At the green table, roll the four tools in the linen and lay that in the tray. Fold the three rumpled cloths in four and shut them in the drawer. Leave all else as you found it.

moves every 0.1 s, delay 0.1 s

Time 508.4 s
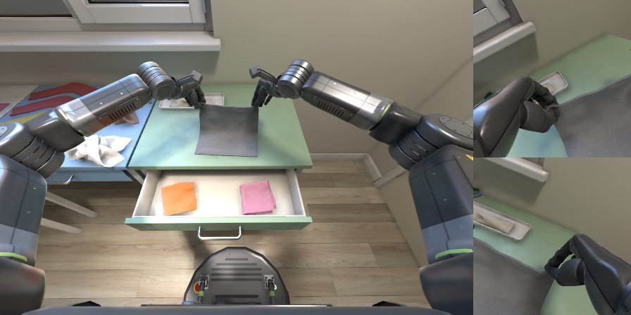C555 R521604380465593510500489599000t508547622i519550625m504563624r487552622l472554609e597566298 L470607380528595509495511401000t517458622i522443625m504445623r487448622l472446609e402567292 E500548

L501501502
hold
hold
hold
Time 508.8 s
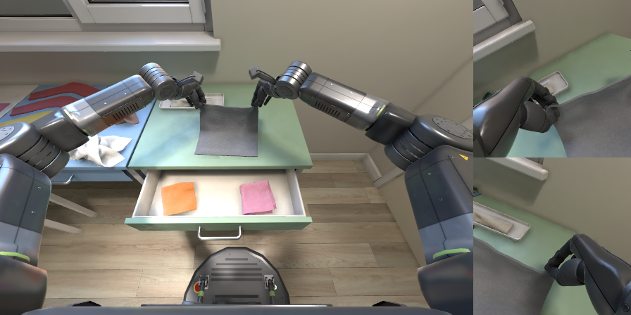C555 R520605382465593511500489599000t508547622i519550625m504563624r487552622l472554609e596566298 L470608381528595509495511401000t517458622i522443625m504445623r487448622l472446609e403567292 E500548

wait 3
R501498497501500499500 L500499497501500500500
R500498494502500499500 L500499495503501500500
R500499492504499498500 L499499493504501501500
R500499490505498498500 L499498492505501501500
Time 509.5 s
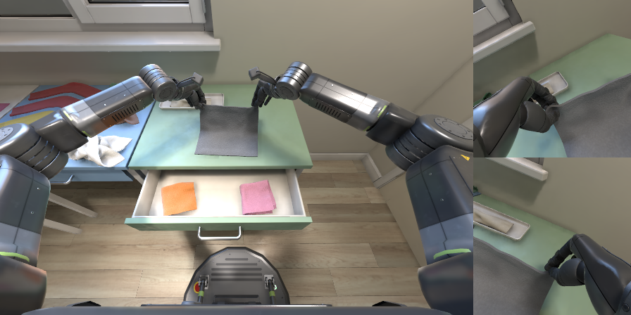C555 R521605380466593512499487599000t508547622i519550625m504563624r487552622l472554609e598567297 L470608380528595512494514401000t517458622i522443625m504445623r487448622l472446609e401568291 E500548

R500499489507498498500 L500498490506502501500
R500499488507498498500 L500499489507502501500
R499499487507498498500 L500499489508502501500
R499499487507499498500 L500499489508502501500e490503491
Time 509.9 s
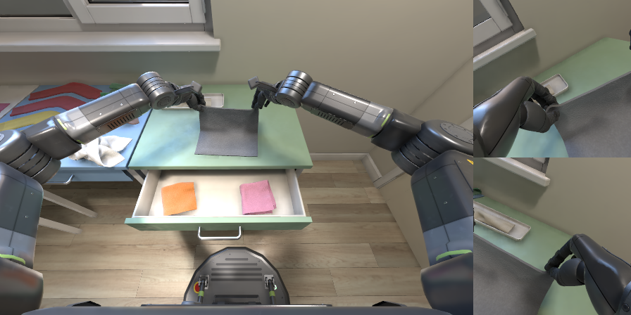C555 R520605377469593520496478597000t508547622i519550625m504563624r487552622l472554609e601568295 L470608377527594519492522403000t517458622i522443625m504445623r487448622l472446609e397570288 E500548

R500500487507499499500 L499500489507502500500
R500500487507498499500e508504494 L499501489507502500500
R500501487507498498500e508504494 L499502489507501501500
R499502486507498498500e506506494 L500501489507502501500
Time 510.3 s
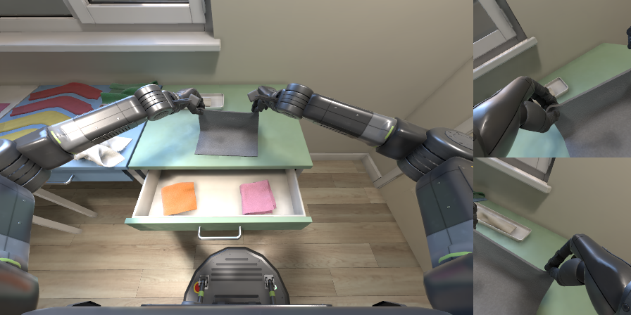C555 R520605372470591528493469595000t508547622i519550625m504563624r487552622l472554609e605570293 L469608374527592528489532406000t517457622i522443625m504445623r487448622l472446609e394572284 E500548

R500504486507499498500e506509493 L500502488507502501500
R500504486508499498500e506509493 L500502488508502501500
R499504486507498498500e506510493 L500504488508501501500
R500505486507498499500e506511492 L500504488507502501500
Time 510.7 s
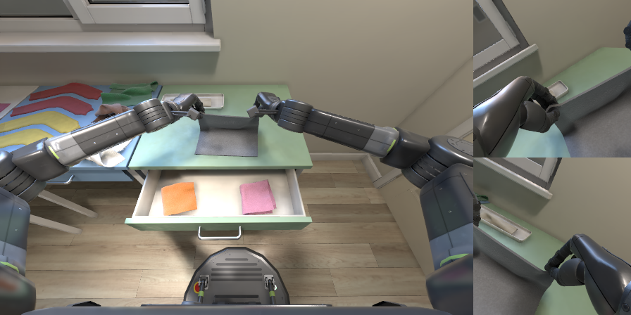C555 R520607367472588537490459591000t508547622i519550625m504563624r487552622l472554609e607574290 L469610370526589537487542410000t517457622i522443625m504445623r487448622l472446609e391576280 E500548

R500505486507498499500 L499504488507502501500
R500505485507499499500 L499504488507502501500
R500505486507499498500 L500505488507501501500
R500506487507499498500 L500505488507501500500
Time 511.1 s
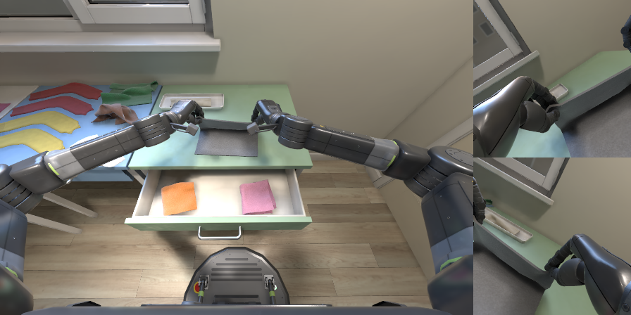C555 R520609362473585545488451586000t508547622i519550625m504563624r487552622l472554609e609579287 L469612365526585545484550415000t517457622i522443625m504445623r487448622l472446609e389580275 E500548

R500508486507498498500 L500506487507501500500
R499508486507499499500 L499507488507501501500
R499508486507499499500 L499508488507501501500
R499509486507499499500 L499508488507501501500
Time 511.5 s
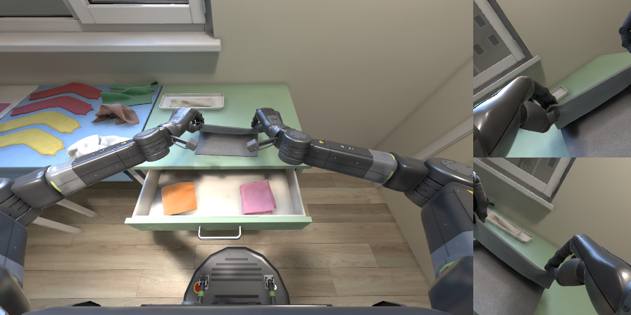C555 R520612357474581553485443581000t508547622i519550625m504563624r487552622l472554609e610584283 L469614361526581553482558420000t517457622i522443625m504445623r487448622l472446609e387586270 E500548

R500510486507499499500 L500509488507501501500
R500512486507499498500e502511491 L500509488507501500500e498512488
R500513486507499498500 L500511489506501500500
R500513486507499499500 L499511488506500501500
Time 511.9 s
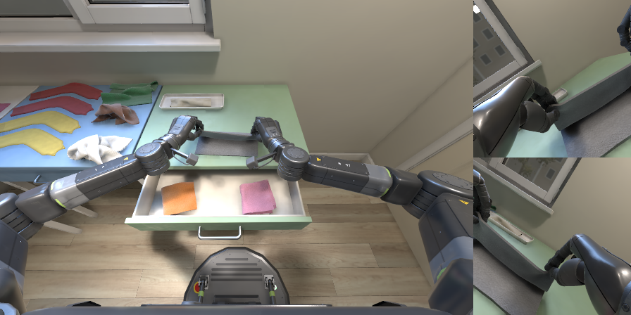C555 R519616352475576560482435574000t508547622i519550625m504563624r487552622l472554609e611589279 L468618357526576560481565427000t517457622i522443625m504445623r487448622l472446609e386591264 E500548

R500514486506500499500 L500512488507500501500
R500514487506500499500 L500512488507500500500t500487495
R499515487506500499500 L500514489506500500500
R499515488506501499500 L500513489506500501500
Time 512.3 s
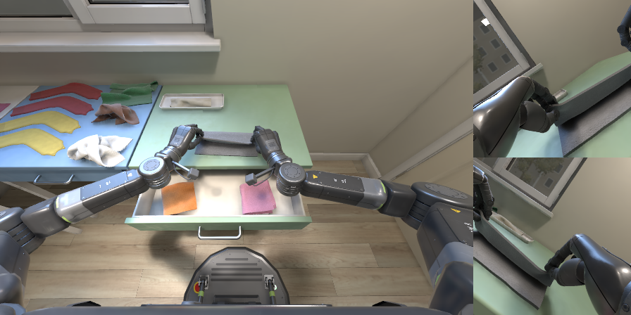C555 R519622347475571566481429568000t508547622i519550625m504563624r487552622l472554609e611596275 L468623353525570567480571433000t517457622i522443625m504445623r487448622l472446609e387597258 E500548

R499515490506501499500 L500512490505500501500r500501500
R499513492505501499500e497509495 L500511492504500500500t500487495m500502500l500501500
R500509494503500499500 L500508494503500500500
R500505495502500499500 L500506495503500500500
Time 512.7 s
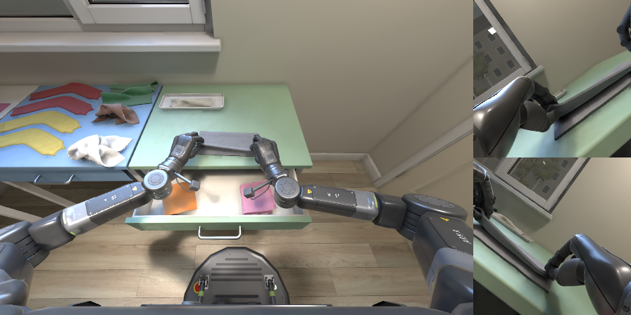C555 R519628344477566572481425563000t508547622i519550625m504563624r487552622l472554609e610600273 L468628350525566571480575437000t517457622i522442626m504445624r487449622l472447609e388602254 E500548

R500503497 Lt500486494i498513495m501503499
R500501498501500500500
hold
hold
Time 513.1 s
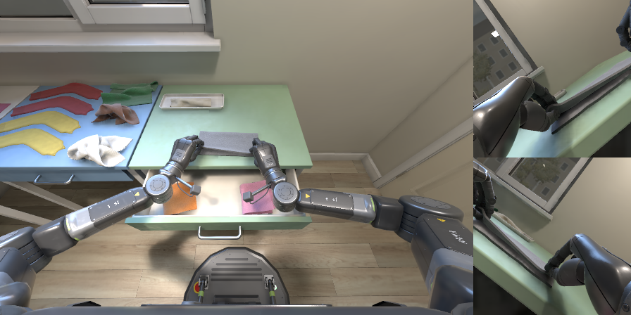C555 R519629343477565573480424562000t508547622i519550625m504563624r487552622l472554609e610601272 L468629349525564572480577439000t516457622i521442626m504446624r487449622l472447609e389603253 E500548

hold
hold
hold
R500498500
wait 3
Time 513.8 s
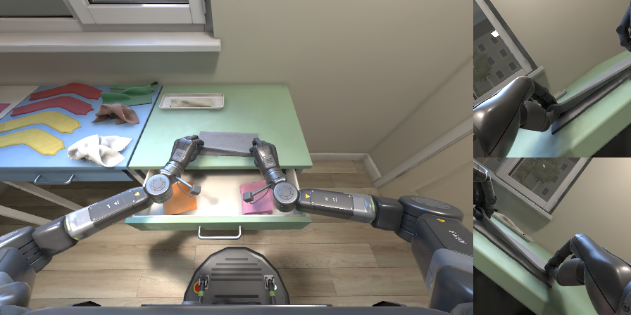C555 R519629343477565573480424562000t508547622i519550625m504563624r487552622l472554609e610601272 L468629349525564572480576439000t516457622i521442626m504446624r487449622l472447609e389603253 E500548

R500501499 L500501499
R500503498 L501502499
R500502499501500500500t508509497i501492497m501497500r500501500l500501500 L501501500t500491497i500510497m500501500r500499500l500499500
R500498500t507498500i502500499m501495500r500504500l500504500 L501497501t499501500i500503499m500498501r500494500l500494500
R500496501t507488502i501509500m500497501r500508500l500506500 L501496502t499509502i500499500m500495501r500492500l500493500
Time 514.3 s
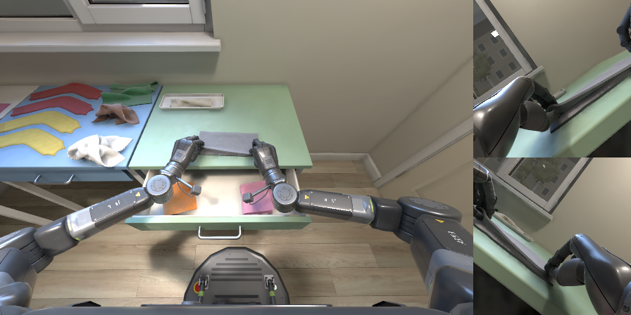C555 R519630343477564573480423561000t509547622i521550625m504563625r487553622l472555609e609601272 L468630349525564572480576439000t517457623i521442626m504445625r487447622l473445609e389603253 E500548

R500496501t507490502i500510501m500494500r500504500l500504500 L501496501t498508502l500494500
R500496502t508485502i500513500m500501500r500507500l500507500 L501497501t499512501i500495499m500493500r500493500l500493500
Rt502494501i500505500m500500501r500502500l500503500 L501496501t500504500i500498499m500498500r500498500l500497500
R499497501t500494500i500505499m500505500r500506500l500506500 L501497501t500505500i500495500m500496500r500495500l500495500
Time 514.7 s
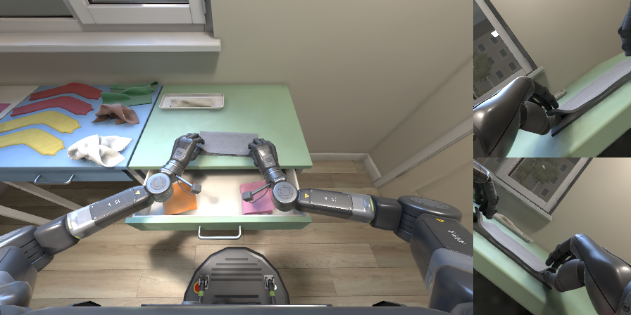C555 R518629344477564573480423561014t516532624i521562625m504560625r487561622l473563609e609601272 L468629350525564572480576439014t515468624i521439625m504438625r487439622l473437609e389603254 E500548

R500497500t499498500i500501500m500503500r500503500l500503500 L501497501t500502500r500497500
R502497499t499497500i500503500m500504500r500504500l500504500 L498498499t500503500i500496500m500496500r500496500l500496500
R505499498m500503500 L495498498t500502500i500498500
R508499496t500497500i500502500m500503500r500503500l500503500 L492499496t500502500i500498500m500498500r500498500l500498500
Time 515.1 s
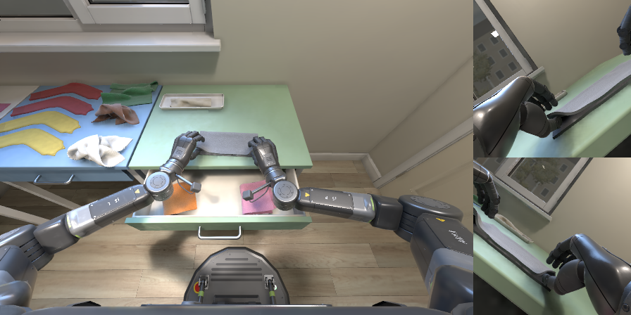C555 R519628344477564573480423561021t515529624i521565625m504565625r487565622l473567609e610600272 L468628350525564572480576439021t515471624i521435625m504435625r487435622l473433609e388602254 E500548

R510499495i500502500 L491498496t500503500i500498500m500498500r500498500l500498500e493494496
R511498494t500498500m500502500r500502500l500502500 L490498495r500498500l500498500e492493496
R511498494t500498500i500502500m500502500r500502500l500502500 L489498495501500501500t500502500i500498500m500498500r500498500l500498500e492492495
R512497493 L488498495
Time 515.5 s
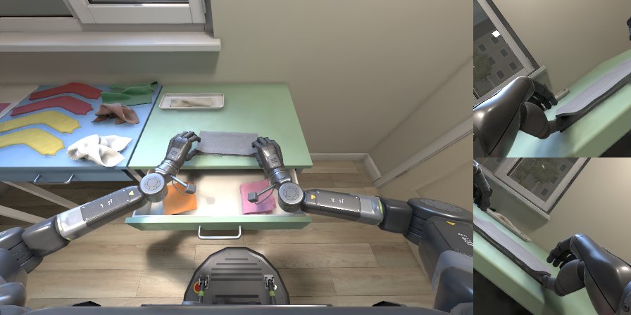C555 R523628342477564573480423561026t515527624i521567625m504567625r487568622l473570609e613599269 L464628348525564573479577439026t515474624i521433625m504433625r487432622l473430609e385600251 E500548

R513497493t500498500i500502500m500502500r500502500l500502500 L487496495t500502500i500498500m500498500r500498500l500498500
R512495494 L488494495
R511491495t500498500i500502500m500502500r500502500l500502500 L489492495t500503500i500497500m500497500r500497500l500497500
R509485496t500497500i500503500m500502500r500502500l500503500e510489498 L491486497
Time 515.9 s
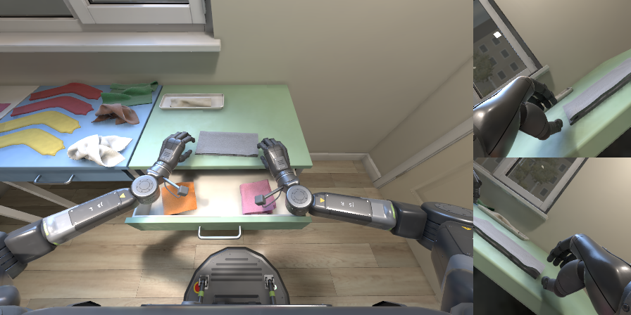C555 R528626340477564573480423561030t515525624i521569625m504570625r487570622l473572609e618596266 L459626347524564573479577439030t515476624i521431625m504430625r487430622l473428609e382596249 E500548

R507482497i500502500m500502500e509488500 L493482498
R504486498e505492501 L496485499
Re502497500
hold
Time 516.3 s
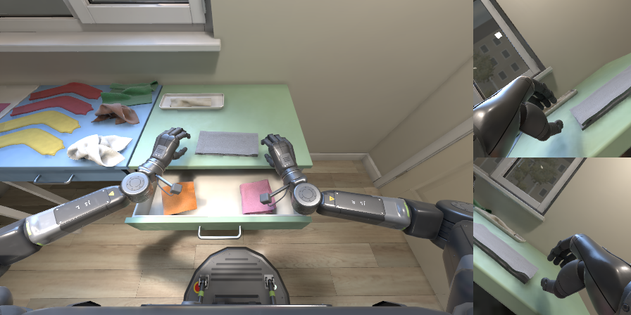C555 R530621339477564573480423561034t515522624i521571625m504571625r487571622l473574609e620593266 L456621346524564573479577439033t515477624i521429625m504429625r487428622l473427609e380592248 E500548

hold
R503498500r500501500 L502498501497502501500t500502500i500499500m500499500r500499500l500499500
R506496499500501500500t500499500i500501500m500501500 L504496502495504502500t500503500i500498500m500498500r500498500l500497500
R509495498499501500500 L507492503492507503500i500498500r500498500
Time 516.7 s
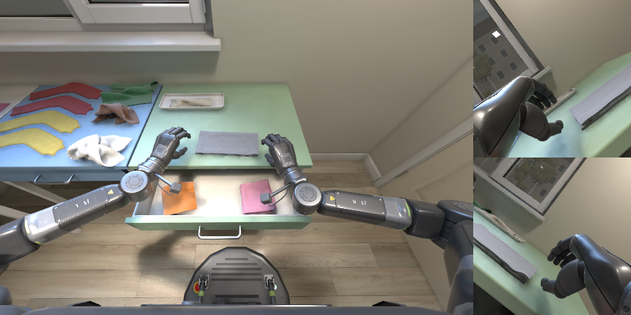C555 R531620339478564573481423561034t515522624i521571625m504572625r487572622l473574609e621592266 L457621347525567570477574437035t514478624i521428625m504428625r487427622l473425609e379591249 E500548

R511494497499501500500r500501499l500501500 L509491504490509504500t501503500i500497500m500498500r500497500l500497500
R512493497499501500500 L509490505490510504500m500498500
R513493496t500499500i500501500m500501500r500501500 L509491505490511505500t500503500i500498500m500497500r500497500l500498500
R513493497499501500500 L509491504490511505500i500498500l500498500
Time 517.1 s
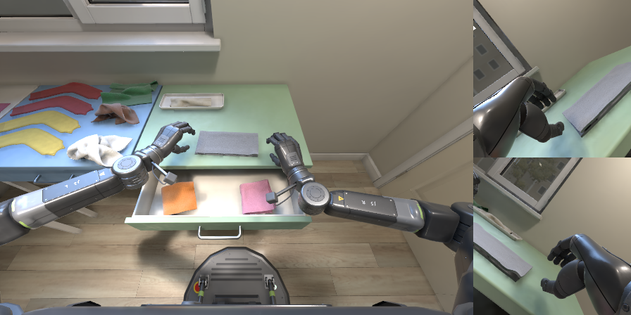C555 R535618338479565573481424563036t515521624i521572625m504573626r487573621l473575609e624589263 L461618348530577556464564432041t515481624i521425625m504425625r487424622l473422609e377581256 E500548

R513494497499502500500r500501500l499501500 L510490504490510506500t500503500i500498500m500497500r500498500l500498500
R512493497 L510491504489510506500i500498500r500498500l500498500
R512494496t500499500i500501500m500501500l500501500 L510491504490510506500t500502500i500497500m500498500r500498500l500497500
R512494496500501500500 L511491505491511506500t500502500m500498500r500498500
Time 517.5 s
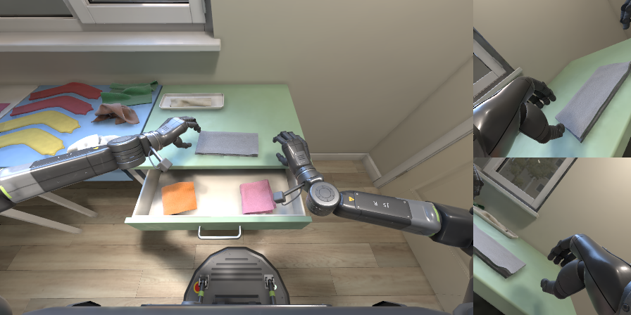C555 R540616337480566572482425564038t515521624i521573625m504573626r487574621l472576609e627586260 L465615349530586540449550430047t515484624i521422625m504422625r487422622l473420609e378566266 E500548

R513494497499502500500t500499500r500501500l500501500 L512493505491511507500t500502500i500498500m500498500r500498500l500498500
R513494497 L514495505492512507500t500502500i500498500m500498500r500498500
R514494497499501500500t501499500i500501500m500501500 L515498505493513506500t500503500i500498500m500498500r500497500l500498500
R514496497e507488493 L516501505495513505500t500502500
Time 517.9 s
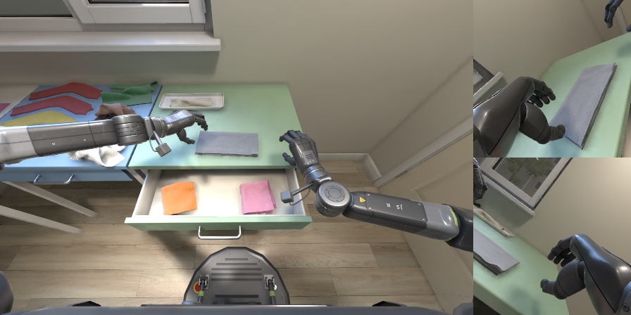C555 R546614336481567572484426565039t515520624i521574625m504574626r487575621l473577609e631583256 L470614351528593526433538436052t515487624i521420625m504419625r487419622l473417609e386546278 E500548

R513496497500501500500t500499500r500501500l500501500 L516502506496513506500t500502500i500498500m500498500r500498500l500498500
R513496497500502500500t500499500 L516504505496513506500e550455529
R513496497t500499500i500501500 L516503506496513506500t500502500i500498500m500498500r500498500l500498500e544472524
R513496498499501500500 L516504504496513506500e535488519
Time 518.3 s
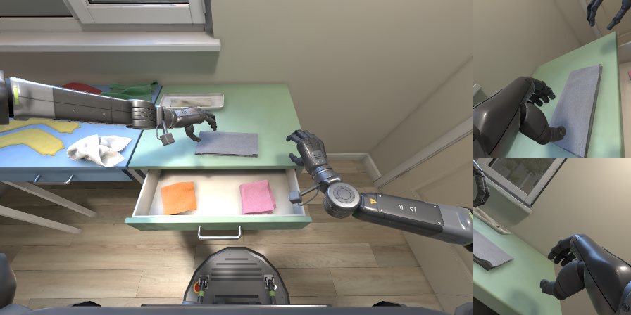C555 R551613335483567572485426566041t515519624i521575625m504575626r487576621l473578609e633579253 L477616354524596516420529448056t515489624i521418625m504418625r487417622l473415609e404529290 E500548

R512497497499501500500t500499500m500501500r500501500l500501500 L517505504496514506500t500502500i500498500m500498500r500498500l500498500e531496517
R513496498 L517504504497514506500e530499516
R513497498500501499500t500499500i500501500 L517504504497513506500t500502500i500498500m500498500r500498500l500499500e529502515
R514497498499502499500 L518505504497513507500l500499500e530504515
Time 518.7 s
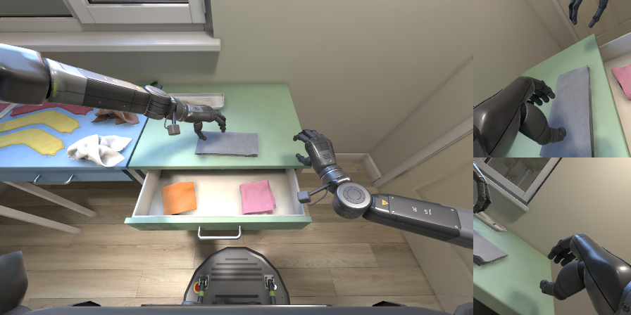C555 R557612334484568572486427566043t515518624i521576625m504576626r487576621l473578609e636575249 L483618355518598507409519463060t515491624i521416625m504416625r487415622l473413609e416527296 E500548

R513497497t500499500m500501500r500501500l500501500 L518504505498514507500t500502500i500498500m500498500r500498500l500499500e530504513
R513496498 L518503505499514506500t500502500l500499500e529508512
R513499497500501500500t500499500 L517507503499514506500t500502500i500498500m500498500r501498500l500499500e526512511
R512497498500501500500 L516509503499514506500l500499500e523517511
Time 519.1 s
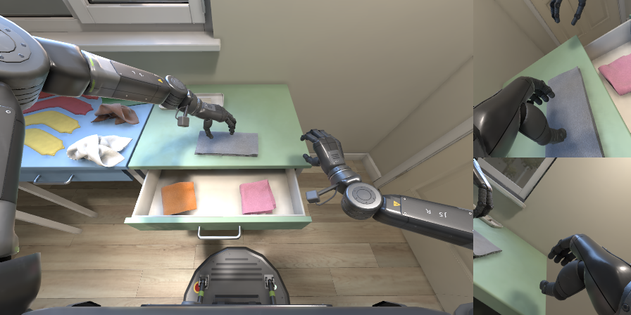C555 R562611333485569571487427568044t515517624i521576625m504577626r487577621l473579609e637571245 L490620357509600501402510481064t515493624i521414625m504414625r487413622l472411609e427530301 E500548

R512496498499501500500t500499500i500501500 L516512503500514505500r500499500e521521510
R511498498499501500500 L513519501500512504500e519527511
R510498498 L510519501500511503500e513527507
R507498498500501499500 L506517500500508502500e510524506
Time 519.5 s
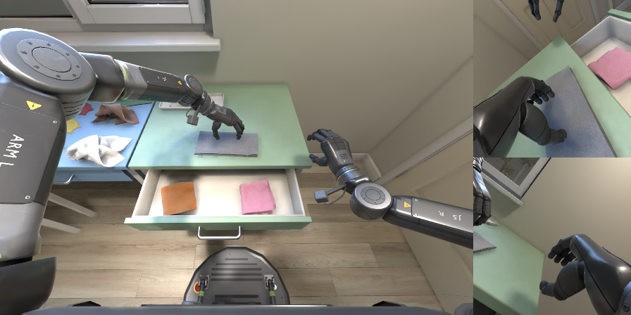C555 R567611333486569571488428568045t515517624i521577625m504577626r487577621l473579609e639568242 L496627358503600500400503499065t515493624i521413625m504413625r487412622l472410609e435540305 E500548

R505498498 L504512500500506501500e507517503
Le503509501
R500499499 L500502499
hold
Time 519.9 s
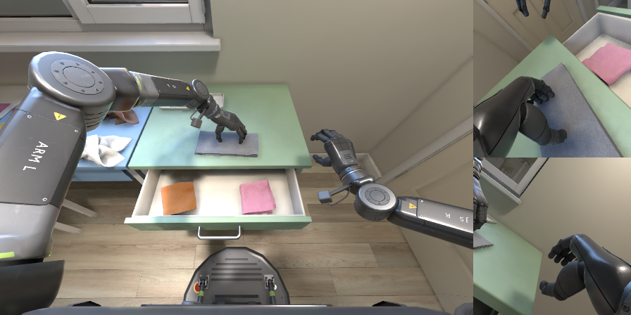C555 R568611333487570571488428568045t515517624i521577625m504577626r487577621l473579609e639567241 L497631358502600499400502504065t515494624i521413625m504413625r487412622l472410609e436545306 E500548

hold
Lt501500500
hold
hold
R498499499 L498499500
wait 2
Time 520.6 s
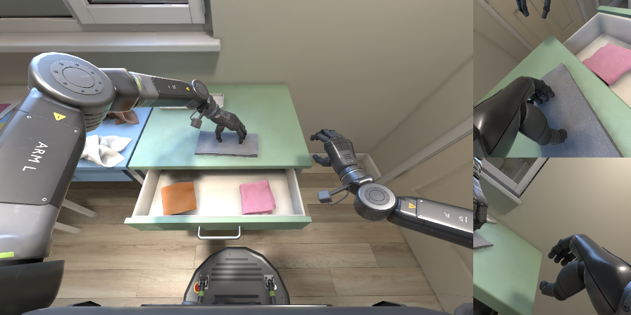C555 R568611333487570571488428568045t515517624i521577625m504577626r487577621l473579609e639567241 L497631358502600499400502504065t515493624i521413625m504413625r487412622l472410609e436545306 E500548

R498498499
hold
hold
L499500499
L499501499
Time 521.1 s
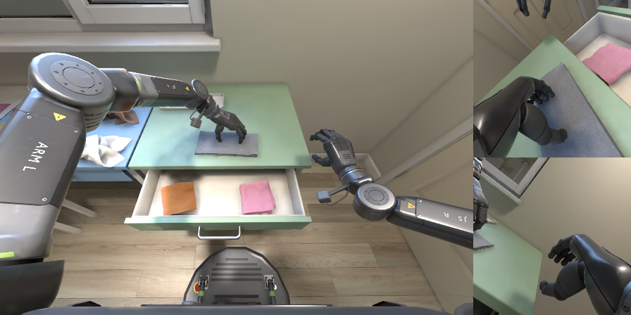C555 R568611333487570571488428568045t515517624i521577625m504577626r487577621l473579609e639567242 L497631358502600499400502504065t515493624i521413625m504413625r487412622l472410609e436545306 E500548

L499502499
L499502499t500501500
L499502499
L499502499i499500500
Lt500496500i499502500m500501500r500505500l500504500
L499503499t500489500i500506500m500503500r500506500l500506500
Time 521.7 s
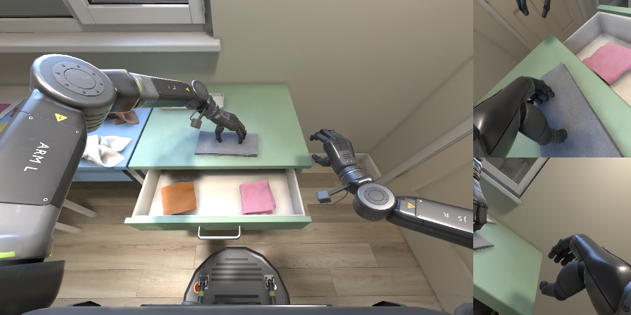C555 R568611333487570571488428568045t515517624i521577625m504577626r487577621l473579609e639567242 L497631359502600500400502504066t515493624i521413625m504413625r487412622l473411609e436546307 E500548

Lt501481499i500510500m500505500
Lt501481499i500510500m500506500r500504500l500503500
Lt501484498i500510500m500507500r500505500l500505500
Lt500492499m500507500r500508500l500507500
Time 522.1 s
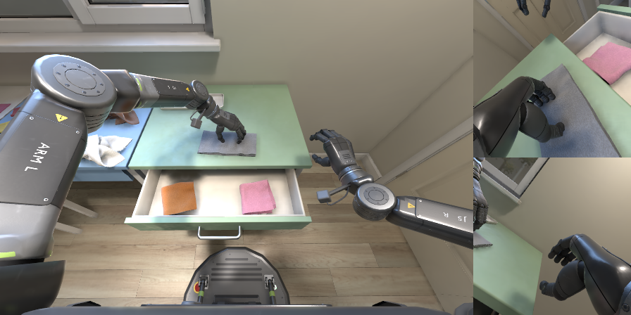C555 R568611333487570571488428568045t515517624i521577625m504577626r487577621l473579609e639567242 L497631359502600500400502504042t516477624i521421625m504418625r487419622l473417609e436546307 E500548

Lt500498500m500504500r500505500
Lt499506501i500499500m500501500r500501500l500499500
Lt499512501i500495500m500497500r500496500l500495500
Lt499514501i500494500r500495500l500495500
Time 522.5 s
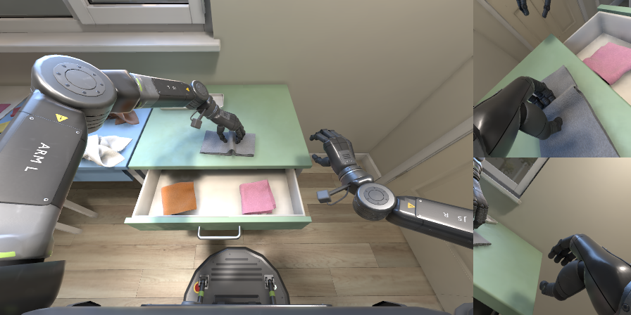C555 R568611333487570571488428568045t515517624i521577625m504577626r487577621l473579609e639567242 L497631359502600500400502504035t516474623i521425625m504423625r487424622l473421609e436546307 E500548

Lt500513501i500494500m500497501l500497500
Lt500511501m500498501
Lt500509501i500497500m500498501
hold
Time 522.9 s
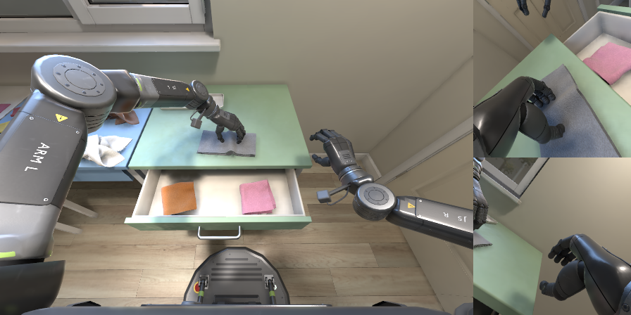C555 R568611333487570571488428568045t515517624i521577625m504577626r487577621l473579609e639567242 L497631359502600500400502504052t515487624i521420625m504420625r487420622l473417609e436546307 E500548

Lt500497500i500501500m500501500r500504500l500505500
Lt501487499i500506500m500503500r500506500l500506500
Lt501479497i500510499m500505499r500505500
L499503498t502478496i500510499m500506499
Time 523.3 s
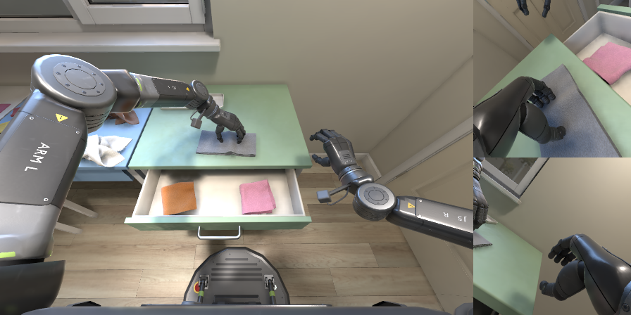C555 R568611333487570571488428568045t515517624i521577625m504577626r487577621l473579609e639567242 L497631359502600500400502504046t515483624i521422625m504421625r487424622l473422609e436546307 E500548

Lt502483496i500510499m500507499r500504500l500504500
Lt501494499r500506500l500506500
Lt500500501i500504500m500504500r500506500l500506500
L499503498t499503502r500505500l500505500
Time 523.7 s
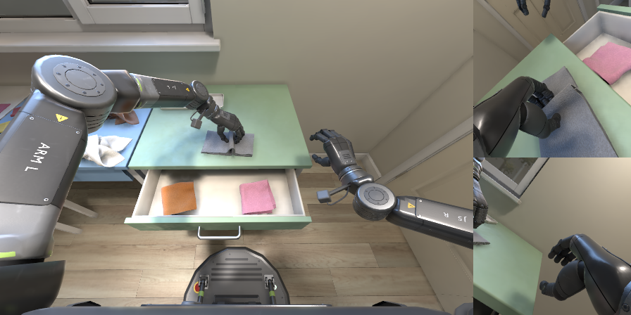C555 R568611333487570571488428568045t515517624i521577625m504577626r487577621l473579609e639567242 L497632359502600500400502504020t516465621i521432624m504429624r487429622l473428609e436546306 E500548

Lt499504502i500501500r500504500l500504500
Lt499505502m500501501r500504500l500503500
Lr500502500
Lt499506501i500499501m500500501r500499500l500498500
Lt499507502m500501501r500496500l500496500
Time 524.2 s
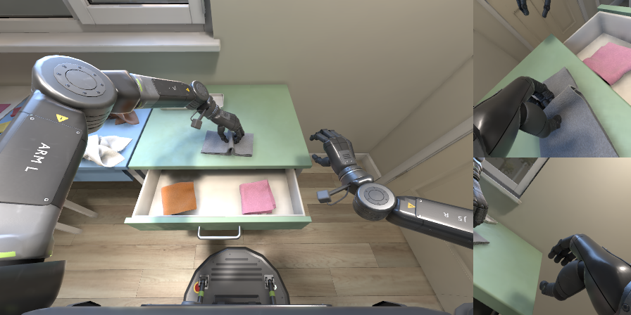C555 R568611333487570571488428568045t515517624i521577625m504577626r487577621l473579609e639567242 L497632359503600500400503504021t516468623i521432624m504431625r487434622l473433609e436546307 E500548

Lt499508502l500497500
Lt500504501m500500501r500501500l500501500
Lt500494499i500503500m500502500r500506500l500505500
L498503498t501486497i500507499m500504499l500505500
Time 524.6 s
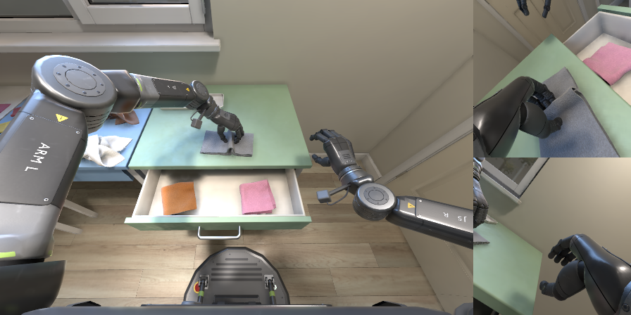C555 R568611333487570571488428568045t515517624i521577625m504577626r487577621l473579609e639567242 L497631359502600500400502504025t515472624i521433625m504431625r487432622l473430609e436546307 E500548

Lt502483495i500509498m500505499
Lt502484495i500509498m500505499r500503500l500503500
Li499508498l500503500
Lt501489496i499508498m500503499r500502500
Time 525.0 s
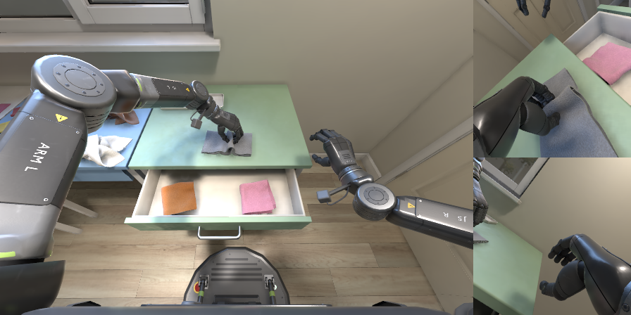C555 R568611333487570571488428568045t515517624i521577625m504577626r487577621l473579609e639567242 L497632359502600500400502504010t516462622i521437625m504436624r487438622l473436609e436546307 E500548

L498503499t501488496i499509498m500504499r500502500l500502500
hold
Li500509497r500502500
Lt502487495i500510497m500504499l500502500
Lr500502500
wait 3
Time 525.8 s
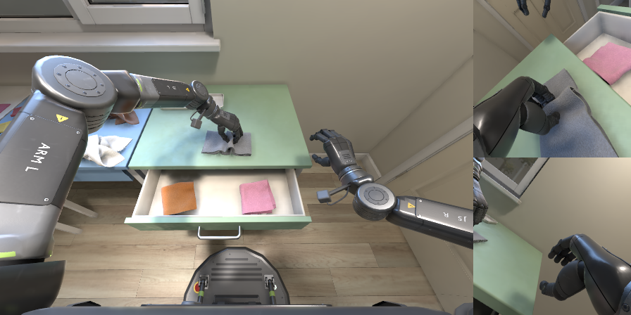C555 R568611333487570571488428568045t515517624i521577625m504577626r487577621l473579609e639567242 L497632359503600500400503504008t516461622i521438625m504438624r487441622l473440609e436546307 E500548

Lm500504499
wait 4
L499496499500500500500
L498491498500500499500
L498483498500499498500e489494498
L499477497500499498500e485494497
L499473498501499497500e483494496
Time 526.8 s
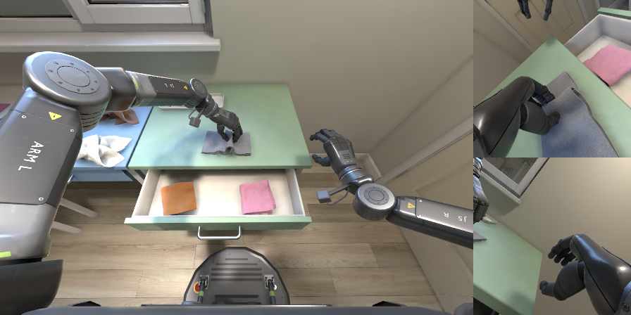C555 R568611333487570571488428568045t515517624i521577625m504577626r487577621l473579609e639567241 L497627358504600500400504503008t516461622i521438625m504438625r487441622l473440609e432543305 E500548

L499473497500500496500e485495496
L499473498500500495500e486495496
L499474498500500496500e488494496
L499474498500499496500
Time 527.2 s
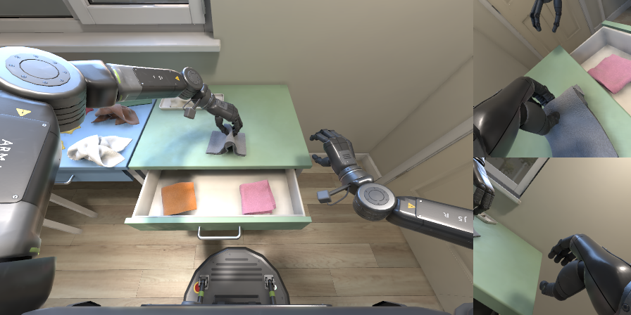C555 R568611333487570571488428568045t515517624i521577625m504577626r487577621l473579609e639567242 L497617358509600500400509503008t516461622i521437625m504438625r487441622l473440609e426541304 E500548

L499473497500499495500
L500474494499499495500i499511497
L499474493499499494500
L500476489500500494500r500501499l500501500
